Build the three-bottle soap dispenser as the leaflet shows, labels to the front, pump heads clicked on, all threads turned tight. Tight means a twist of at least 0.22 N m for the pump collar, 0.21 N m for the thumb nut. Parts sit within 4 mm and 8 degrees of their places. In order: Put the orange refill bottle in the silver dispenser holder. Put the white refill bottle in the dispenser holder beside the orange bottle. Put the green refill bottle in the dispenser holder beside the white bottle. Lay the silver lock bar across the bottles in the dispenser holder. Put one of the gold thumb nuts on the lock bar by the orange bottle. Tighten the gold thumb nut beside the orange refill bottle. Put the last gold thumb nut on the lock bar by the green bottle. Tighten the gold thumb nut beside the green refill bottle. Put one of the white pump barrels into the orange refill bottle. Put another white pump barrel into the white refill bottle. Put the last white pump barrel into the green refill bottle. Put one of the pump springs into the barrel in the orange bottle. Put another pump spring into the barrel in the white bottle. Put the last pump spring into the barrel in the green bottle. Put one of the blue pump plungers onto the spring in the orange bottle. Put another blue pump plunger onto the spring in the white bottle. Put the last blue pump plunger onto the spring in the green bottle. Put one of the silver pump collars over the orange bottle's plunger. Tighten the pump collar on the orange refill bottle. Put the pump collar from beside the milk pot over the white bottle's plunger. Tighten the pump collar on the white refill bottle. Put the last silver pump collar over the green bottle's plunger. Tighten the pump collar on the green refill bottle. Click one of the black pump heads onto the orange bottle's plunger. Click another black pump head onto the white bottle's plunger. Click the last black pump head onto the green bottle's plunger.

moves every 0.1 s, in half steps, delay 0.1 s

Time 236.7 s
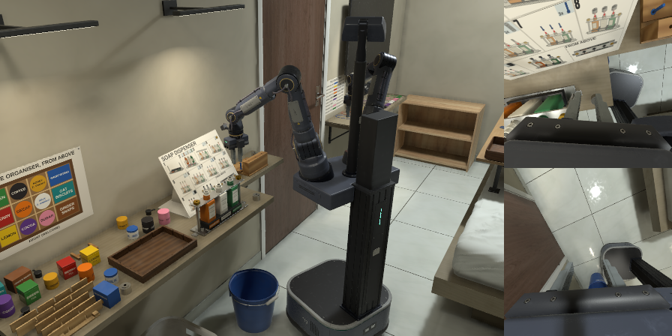C524 R644698862500600500559500419055e665604795 L477701716500600500579500562026e534596690

L523530622502498500500
L519530621
L512528621
L504530624
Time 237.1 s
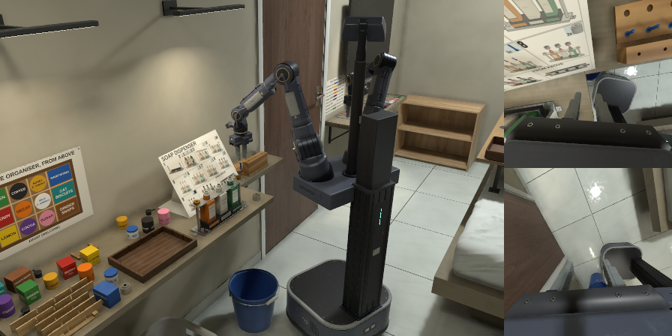C524 R644698862500600500559500419055e665604795 L481708742500600499578501563026e534597716

L494528623e492538603
L486528622e489546598
L483534615e484552591
L483544597e481554578
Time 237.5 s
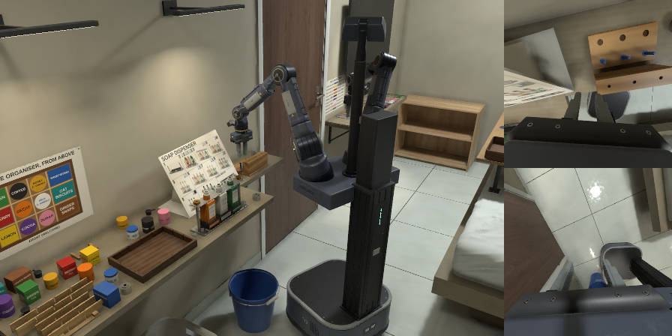C524 R644698862499600500559500419055e665604795 L481714768500600499578501563026e532605738

L487548567e481548561
L493546531e484534535
L496532507e488520518
hold
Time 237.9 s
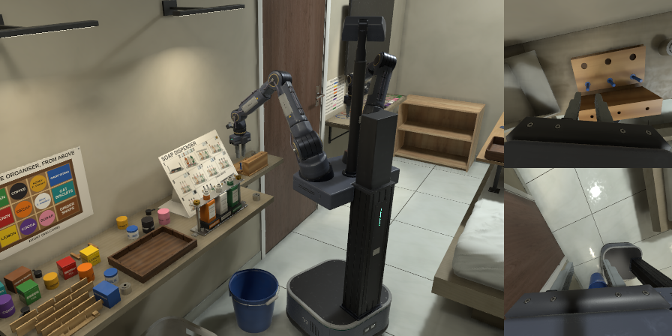C524 R644698862499600500559500419055e665604794 L479724782500600499578500563026e529614751

L498500498
hold
hold
L500510498500498500500
L500530498
